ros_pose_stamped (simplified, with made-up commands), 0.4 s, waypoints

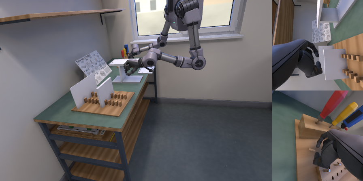R 471 -574 845, 0 0 -100, 59 -81 0, 7, tips 15 31 108, 22 62 110, 5 43 74, -11 40 66, -27 37 60. L 480 245 1026, 80 20 -57, -38 90 -21, 6, tips 16 -31 108, 22 -62 110, 5 -43 74, -11 -40 66, -27 -38 59. Base. Camera 372 1259 1417, 4 -88 -47, -99 1 -11
right_pose: {position: {x: 0.4706, y: -0.5739, z: 0.8452}, orientation: {x: -0.951, y: -0.308, z: -0.002, w: 0.001}}
right_gripper: {position: 0.0070}
right_thumb: {thumb_x: 0.0154, thumb_y: 0.0309, thumb_z: 0.1085}
right_index: {index_x: 0.0223, index_y: 0.0623, index_z: 0.1099}
right_middle: {middle_x: 0.0050, middle_y: 0.0434, middle_z: 0.0742}
right_ring: {ring_x: -0.0113, ring_y: 0.0400, ring_z: 0.0662}
right_little: {little_x: -0.0270, little_y: 0.0375, little_z: 0.0597}
left_pose: {position: {x: 0.4795, y: 0.2453, z: 1.0256}, orientation: {x: -0.223, y: 0.858, z: -0.004, w: 0.463}}
left_gripper: {position: 0.0064}
left_thumb: {thumb_x: 0.0160, thumb_y: -0.0313, thumb_z: 0.1084}
left_index: {index_x: 0.0222, index_y: -0.0620, index_z: 0.1098}
left_middle: {middle_x: 0.0050, middle_y: -0.0435, middle_z: 0.0741}
left_ring: {ring_x: -0.0113, ring_y: -0.0402, ring_z: 0.0660}
left_little: {little_x: -0.0271, little_y: -0.0378, little_z: 0.0593}
base: {forward: 0.0000, left: 0.0000, turn_left: 0.000}

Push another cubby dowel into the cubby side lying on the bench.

right_pose: {position: {x: 0.4715, y: -0.5763, z: 0.8411}, orientation: {x: -0.951, y: -0.310, z: 0.001, w: 0.001}}
right_gripper: {position: 0.0074}
right_thumb: {thumb_x: 0.0155, thumb_y: 0.0304, thumb_z: 0.1083}
right_index: {index_x: 0.0218, index_y: 0.0624, index_z: 0.1100}
right_middle: {middle_x: 0.0050, middle_y: 0.0434, middle_z: 0.0743}
right_ring: {ring_x: -0.0113, ring_y: 0.0400, ring_z: 0.0663}
right_little: {little_x: -0.0270, little_y: 0.0374, little_z: 0.0590}
left_gripper: {position: 0.0068}
left_thumb: {thumb_x: 0.0161, thumb_y: -0.0308, thumb_z: 0.1084}
left_index: {index_x: 0.0223, index_y: -0.0621, index_z: 0.1102}
left_middle: {middle_x: 0.0050, middle_y: -0.0435, middle_z: 0.0742}
left_ring: {ring_x: -0.0114, ring_y: -0.0401, ring_z: 0.0657}
left_little: {little_x: -0.0271, little_y: -0.0377, little_z: 0.0594}
base: {forward: -0.0001, left: 0.0001, turn_left: 0.000}
